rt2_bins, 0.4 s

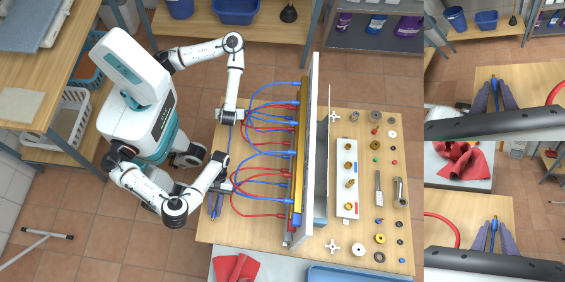R 413 -250 798, 5 -64 -77, -100 -9 0, 28. L 335 261 798, -16 62 -76, 97 25 0, 28. Base. Camera 607 -512 2159, -20 38 -90, 95 31 -8

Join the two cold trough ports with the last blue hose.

0 128 128 128 128 128 128 255 128 128 128 128 128 128 254 128 128 128
